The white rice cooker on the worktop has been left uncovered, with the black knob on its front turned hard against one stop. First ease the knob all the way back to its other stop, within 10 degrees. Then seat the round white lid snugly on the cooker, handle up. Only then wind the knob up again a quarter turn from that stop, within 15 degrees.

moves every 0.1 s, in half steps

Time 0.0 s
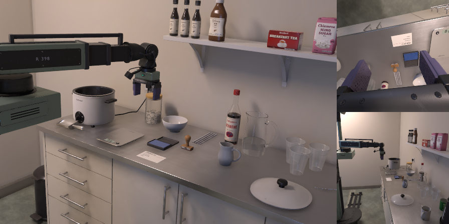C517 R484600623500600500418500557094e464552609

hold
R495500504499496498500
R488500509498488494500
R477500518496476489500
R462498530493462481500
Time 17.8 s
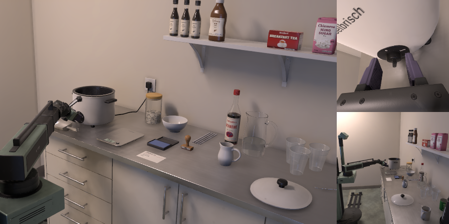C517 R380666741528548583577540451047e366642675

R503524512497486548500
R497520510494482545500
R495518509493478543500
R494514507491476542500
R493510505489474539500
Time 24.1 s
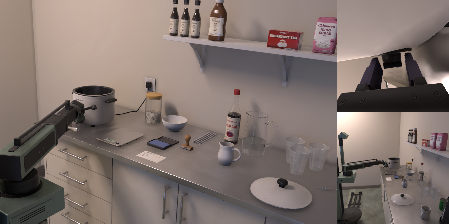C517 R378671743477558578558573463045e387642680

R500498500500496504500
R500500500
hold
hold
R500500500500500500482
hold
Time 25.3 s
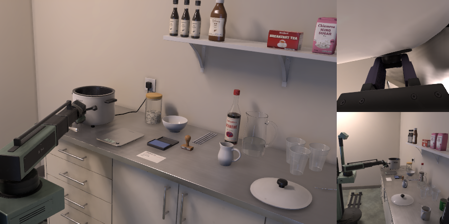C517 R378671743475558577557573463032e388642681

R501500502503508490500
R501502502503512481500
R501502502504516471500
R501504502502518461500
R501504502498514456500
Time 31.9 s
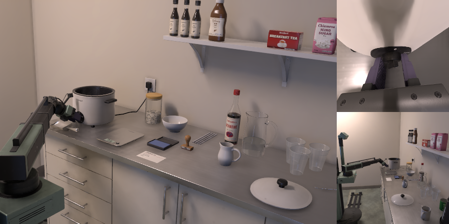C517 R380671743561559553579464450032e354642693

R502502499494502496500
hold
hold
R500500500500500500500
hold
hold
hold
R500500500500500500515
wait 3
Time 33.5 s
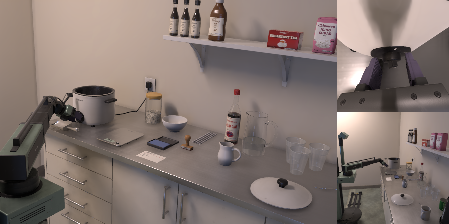C517 R380671743562559552578462450047e353642693

R490480495532492511500
R485468489544492513500
R483458479549494515500
R482456471546494514500
R485464472534496510500
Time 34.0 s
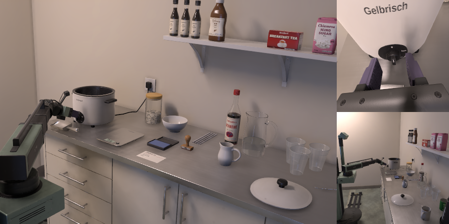C517 R376662738552540576584494446047e355642678

R489476478522498506500
R494488490511500502500
hold
hold
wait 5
R500498500
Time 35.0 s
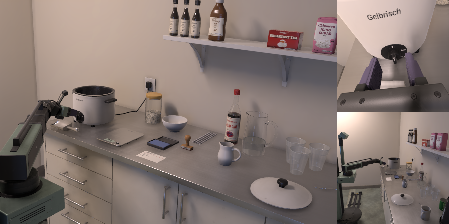C517 R375659736551535579584499446047e354642673

R500490500e502490499
R500476500e502476499
R502460499e501464497
R500450500e501456497
R500444500e499456498
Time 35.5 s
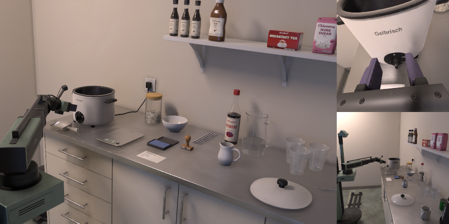C517 R375650736551534579584499446047e354635673

R500448500e499456498
R500450500e501458497
R500450500e499458498
R500450500e499458498
R500456500e502458499
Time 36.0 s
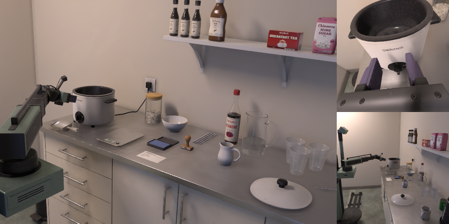C517 R375638736551533579584499446047e354622672

R500466500e503460501
Re502478499
hold
R500502500
hold
hold
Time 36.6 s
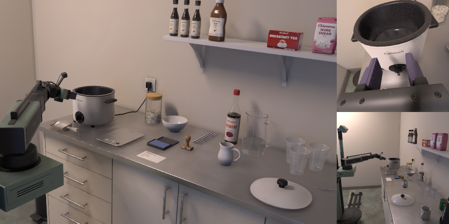C517 R375634736551535579584499446047e354617672

hold
B500493500
B500479500
B500464500
B500453500
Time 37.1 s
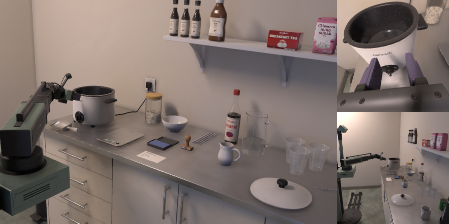C517 R384634729551535579584499446047e361617668

B500449500
B500453500
B500463500
B500477500
hold
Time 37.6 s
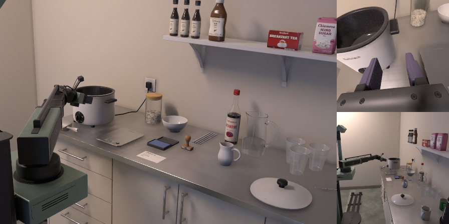C517 R401634718551535579584500446047e380617655

hold
hold
hold
hold
hold
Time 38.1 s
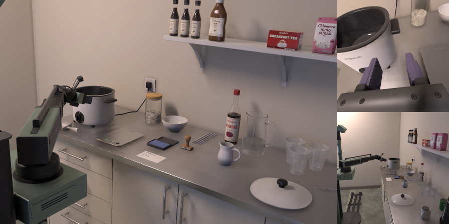C517 R400634718551535579584499446047e379617655

R514502492498502501540
R533504481498504501540
R562506465496508501540
R584508452494510502540
R602512443493514503534
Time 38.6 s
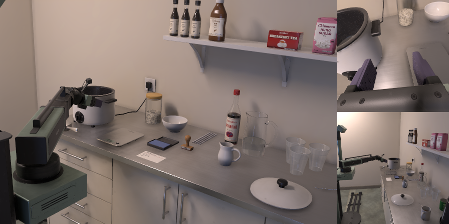C517 R416636710555538574580499441078e389617650

R613512437493516503500
R614512434493516503500
R612512430493518503500
R612512430493518503500
R612512430491518504500
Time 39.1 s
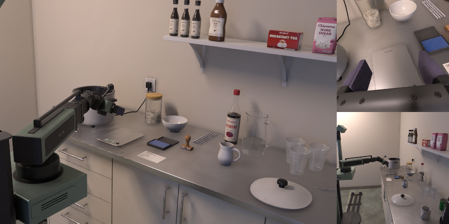C517 R447639691565545562570497429090e410617637

R612512428493520503500
R612512428493520505500
R609512427493520505500
R609512427493520505500
R608512425493520505500
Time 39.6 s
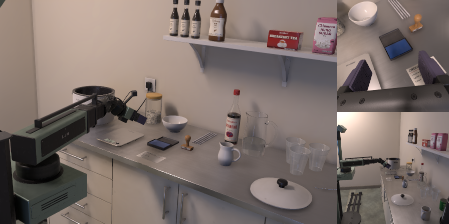C517 R477643671572552547557495418090e432617625

R608512425494520507500
R608510424496522506500
R608510424496522506500
R608510424494520507500
R608512424494520507500
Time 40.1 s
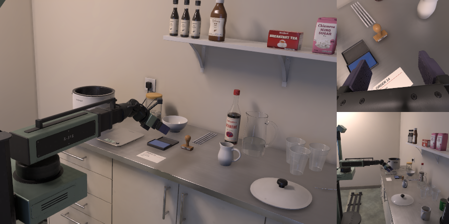C517 R507646649576558530541494409090e454617615

R607510422496520506500
R607510422496520506500
R608510424497520508500
R606510426498520507500
R606510426498518507500
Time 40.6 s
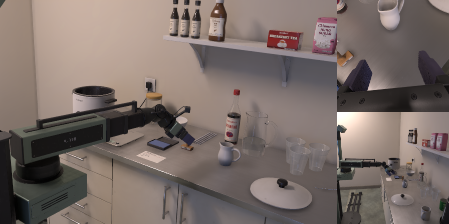C517 R536649628575564515525494403090e479617604

R608510425498518507500
R609510427498516507500
R609510427498514507500
R610508429498514507500
R610508431498514507500
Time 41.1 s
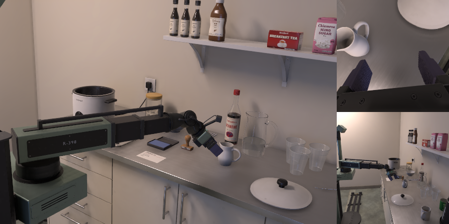C517 R566651608572570505511495401090e507617594

R611508433500512506500
R612508435503510507500
R614508436503510507500
R615508438500508506500
R614508440500508506500
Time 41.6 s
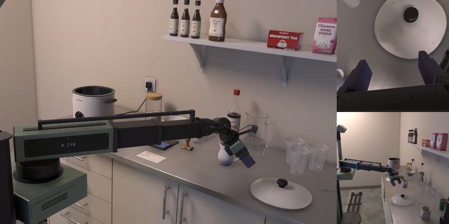C517 R597654590567575500503497400090e538617582

R613506443502506506500
R608506447504504505500
R596504454504504505500
R570502466
R543500479
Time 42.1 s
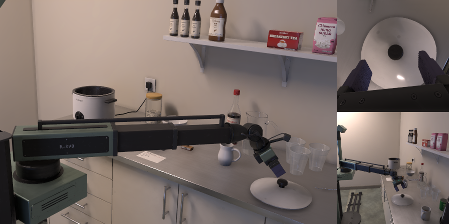C517 R622655577563578499500500400090e566617572

R520500492500500500500
hold
hold
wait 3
R498500501
hold
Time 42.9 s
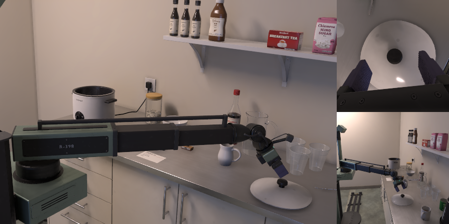C517 R623655577563578499500500400090e568617571

hold
hold
R500504500
R500518500e500518500
R500534500e500534500
R501546502e503542501
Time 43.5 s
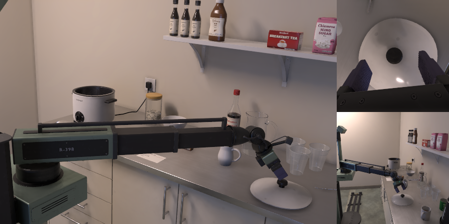C517 R623659577563578499500500400090e568621571

R500546500e502544499
R500536500e500538500
R500520500e500520500
hold
hold
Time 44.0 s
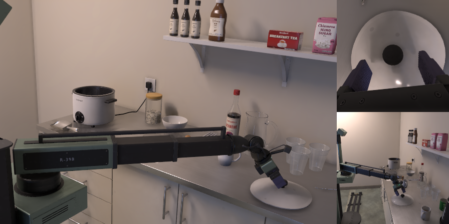C517 R623667577563577499500500400090e568629571

R508498499501500502478
R516502498
R527512498500500511500
R530520499501500519500
R523518499501500519500
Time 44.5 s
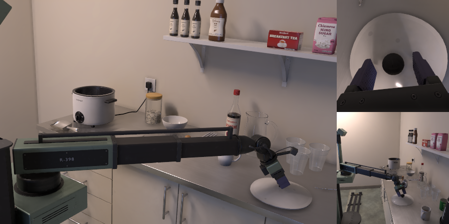C517 R627668577559581500499500400071e576629571

R510512498500500515500
R502506499499500509500
hold
hold
R500502500500500500460
R501502502500500500460
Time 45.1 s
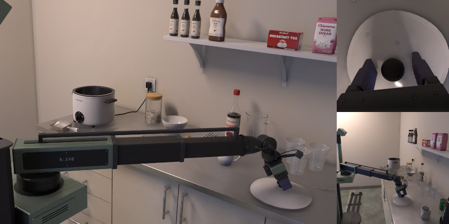C517 R629671576551586500499500400068e580629571

R500500500500500500460
R500498500500500500460
R500498500500500500460
R500500500500500500490
R498500501500500500490
R500500500500500500490
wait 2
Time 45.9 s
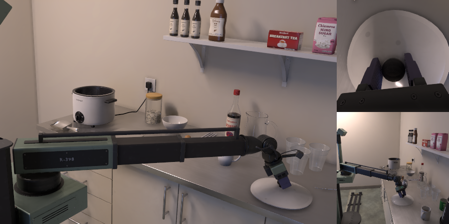C517 R630671577551586500499500400044e581629571

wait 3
R498498501
R498490501e498490501
R497478499e500480500
R497468499e500468500
R498458501e497462499
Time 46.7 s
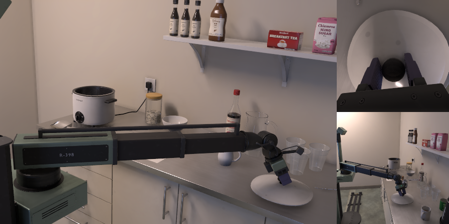C517 R630667576551586500499500400044e580625571

R500448500e496458500
R499440498e493456498
R497442499e494456500
R498444501e496458501
R500446500e500458500
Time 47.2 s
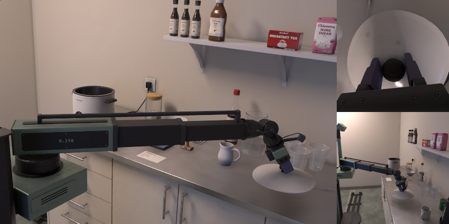C517 R630653576553585500499500400044e579612571

R500444500e498458501
R498444501e498458501
R498444501e498458501
R500446500e500458500
R500446500e500458500
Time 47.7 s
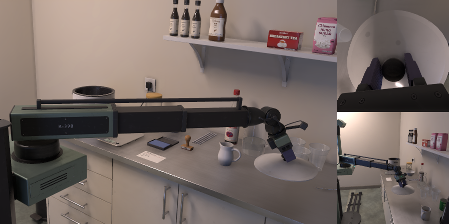C517 R630640577553585500499500400044e580600571

R498444501e497458499
R497446499e497458499
R497446499e498458501
R500444500e498458501
R500444500e498458501
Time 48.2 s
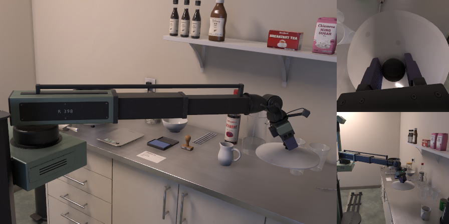C517 R630629576553585500499500400044e579587571

R498444501e498456501
R498446501e498458501
R500452500e502458499
R499462498e506460500
R499474498e504476499
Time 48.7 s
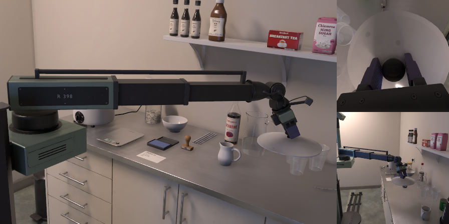C517 R630616576551586500499500400044e580575571

Re500492500
hold
hold
hold
B500501500
B500508500
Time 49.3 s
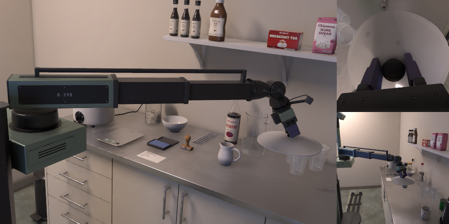C517 R629616577551586500499500400044e580574571

B500522500
B500537500
B500548500
B500553499
B500551499
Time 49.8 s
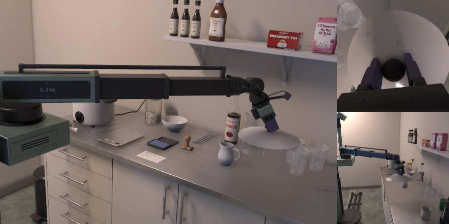C517 R613616588551586500499500400044e564574582

B500544500
B500531500
B500515500
hold
hold
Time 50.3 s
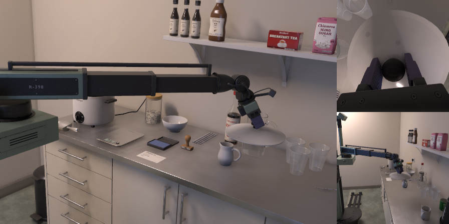C517 R601616596551586500499500400044e552574590

hold
hold
hold
hold
R488496509500498500500
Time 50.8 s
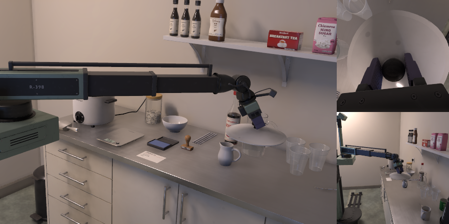C517 R601616596551586500499500400044e552574590

R475496523
R454498542500494500500
R436500557500492500500
R418500575500490500500
R406500588500486500500
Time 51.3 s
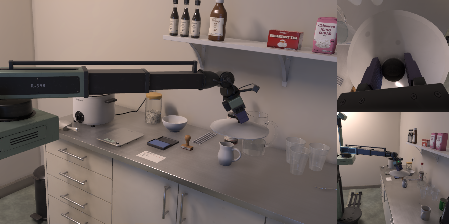C517 R584616612551586503507500400044e538573600

R401500593500484500500
R401500593500484500500
R401500593500484500500
R401500593502484499500
R399500593503484501500
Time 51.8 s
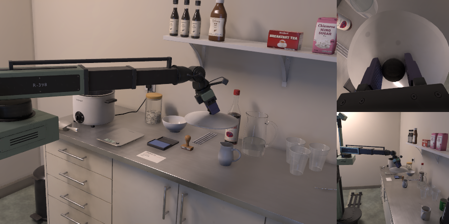C517 R557616637550586511522500402044e513574618

R401500593501482502500
R402500594500482500500
R401500593500482500500
R399500593500482500500
R399500593500482500500
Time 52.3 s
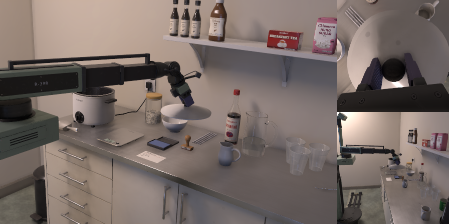C517 R530616663547586519538499407044e489574636

R399500593501480502500
R398500591501480502500
R398498591500480500500
R398498591500480500500
R398500591501480502500
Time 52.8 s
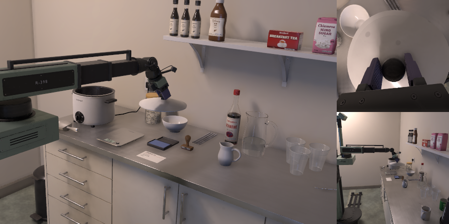C517 R501616689543586527555499416044e467574654

R398500590501480502500
R399500589502482499500
R398500590502482499500
R398500590500480500500
R398498590500480500500
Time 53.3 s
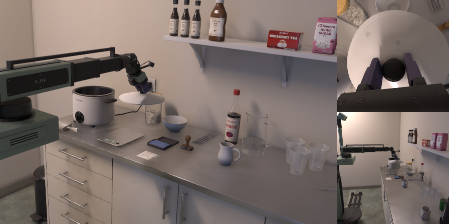C517 R473616713537586535569499427044e445574673

R395498588501482502500
R395500588501482502500
R395500588500482500500
R394500587500482500500
R394498587501482502500
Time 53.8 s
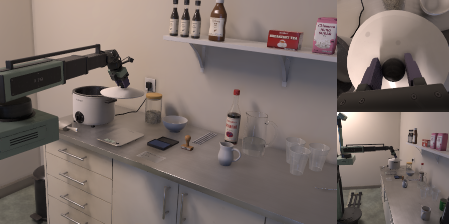C517 R444616738531586540580499440044e423574692

R394498587503482501500
R394498587502484499500
R394500587500484500500
R395500584500484500500
R398498581501486502500
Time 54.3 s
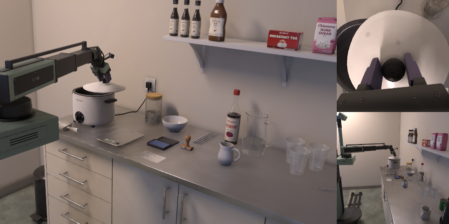C517 R415616761524586545588500453044e401574713

R408498572501488502500
R425498561500490500500
R448500542500492500500
R469500525
R487498510
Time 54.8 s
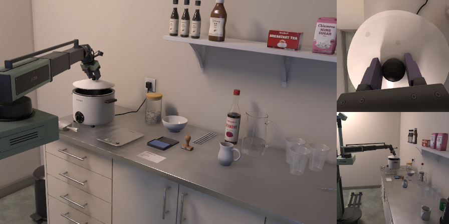C517 R399616774521586546591500459044e387573726

hold
hold
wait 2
R501500497
R503500497
hold
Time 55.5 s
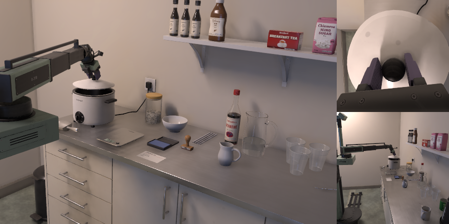C517 R399616774521586546591500459044e387573726

hold
hold
R499504498e499508496
R499516498e499520496
R500532500e499532498
R500538500e499540498
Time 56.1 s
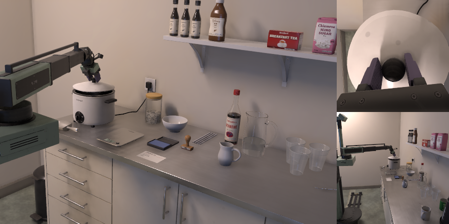C517 R399621774521586546591500459044e387577726

R499534498e499536496
R499518498e499522498
Re500508500
hold
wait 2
R497500499
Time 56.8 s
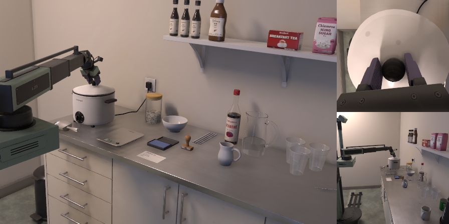C517 R399624774522586546591499459044e387582726

R493500498
R491500499
R492500497501504502500
R492500497499510503500
R492502497499514503500
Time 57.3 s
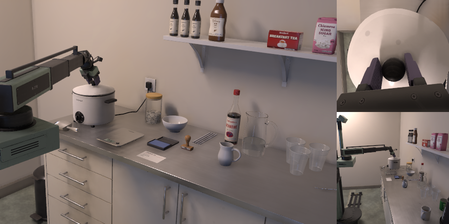C517 R399624774523586545590499456044e385582726

R492502497497516503500
R492502497497518503500
R492502497499522503500
R492502497500526504500
R493502498500526504500
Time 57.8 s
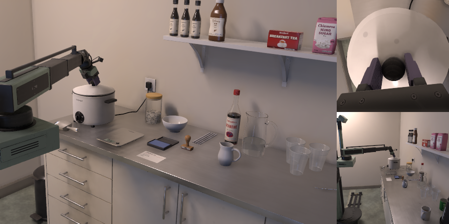C517 R399624773529587540581499442044e383582729

R493502498499522503500
R493500498499516503500
R496502500499512503500
R496502501499504503500
R497502499499496503500
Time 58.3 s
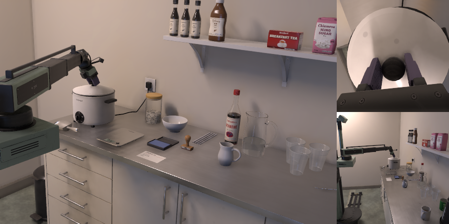C517 R399625773533588534573500431044e381582731

R497500499499488503500
R498500501499484503500
R496502501498486501500
R496502500500488500500
R496500500
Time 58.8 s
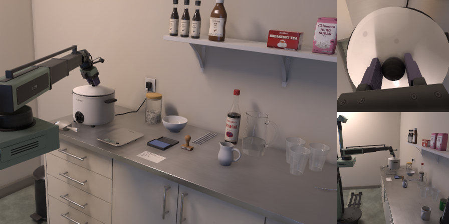C517 R399625773528588537580500440044e384582730

hold
hold
R496500500
R496502500
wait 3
R498498501500500500500
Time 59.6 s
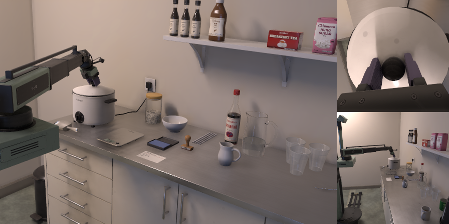C517 R399625773528588537580500440044e384582730

hold
hold
R498500501
R499498498500500500500
hold
hold
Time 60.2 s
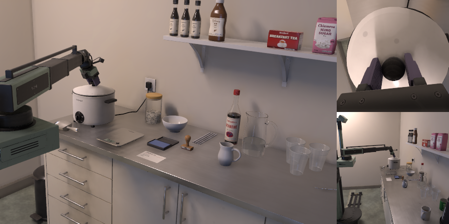C517 R399625773528588537580500440044e384582730

R500498500
hold
R500500500500500500536
hold
hold
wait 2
